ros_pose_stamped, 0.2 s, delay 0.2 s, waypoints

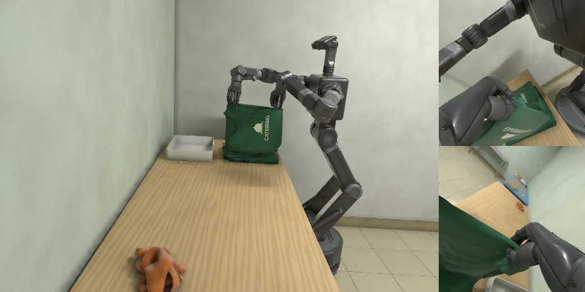R 541 177 355, 7 14 -99, 3 99 14, 2, tips 17 45 122, 20 63 126, 4 61 126, -13 56 122, -28 57 109. L 287 175 354, 0 -14 -99, -4 99 -14, 0, tips 17 -45 122, 20 -61 126, 3 -57 125, -12 -52 122, -28 -54 109. Base. Camera 554 2074 678, 4 -96 -29, -100 -5 5
right_pose: {position: {x: 0.5410, y: 0.1772, z: 0.3552}, orientation: {x: 0.015, y: 0.997, z: 0.069, w: 0.034}}
right_gripper: {position: 0.0019}
right_thumb: {thumb_x: 0.0170, thumb_y: 0.0446, thumb_z: 0.1216}
right_index: {index_x: 0.0200, index_y: 0.0625, index_z: 0.1257}
right_middle: {middle_x: 0.0044, middle_y: 0.0605, middle_z: 0.1256}
right_ring: {ring_x: -0.0129, ring_y: 0.0564, ring_z: 0.1220}
right_little: {little_x: -0.0280, little_y: 0.0565, little_z: 0.1088}
left_pose: {position: {x: 0.2874, y: 0.1755, z: 0.3538}, orientation: {x: 0.020, y: -0.997, z: 0.070, w: 0.000}}
left_gripper: {position: 0.0000}
left_thumb: {thumb_x: 0.0168, thumb_y: -0.0448, thumb_z: 0.1221}
left_index: {index_x: 0.0202, index_y: -0.0608, index_z: 0.1262}
left_middle: {middle_x: 0.0031, middle_y: -0.0568, middle_z: 0.1251}
left_ring: {ring_x: -0.0122, ring_y: -0.0521, ring_z: 0.1215}
left_little: {little_x: -0.0279, little_y: -0.0539, little_z: 0.1095}
base: {forward: 0.0000, left: 0.0000, turn_left: 0.000}

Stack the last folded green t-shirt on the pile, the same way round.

right_pose: {position: {x: 0.5411, y: 0.1659, z: 0.3364}, orientation: {x: 0.016, y: 0.997, z: 0.068, w: 0.034}}
right_gripper: {position: 0.0000}
right_thumb: {thumb_x: 0.0202, thumb_y: 0.0719, thumb_z: 0.1060}
right_index: {index_x: 0.0200, index_y: 0.0402, index_z: 0.1167}
right_middle: {middle_x: 0.0047, middle_y: 0.0492, middle_z: 0.1202}
right_ring: {ring_x: -0.0123, ring_y: 0.0554, ring_z: 0.1215}
right_little: {little_x: -0.0279, little_y: 0.0574, little_z: 0.1088}
left_pose: {position: {x: 0.2873, y: 0.1647, z: 0.3351}, orientation: {x: 0.020, y: -0.997, z: 0.075, w: -0.002}}
left_thumb: {thumb_x: 0.0202, thumb_y: -0.0749, thumb_z: 0.1044}
left_index: {index_x: 0.0198, index_y: -0.0379, index_z: 0.1173}
left_middle: {middle_x: 0.0044, middle_y: -0.0459, middle_z: 0.1196}
left_ring: {ring_x: -0.0121, ring_y: -0.0517, ring_z: 0.1213}
left_little: {little_x: -0.0278, little_y: -0.0535, little_z: 0.1095}
base: {forward: -0.0001, left: -0.0006, turn_left: 0.000}
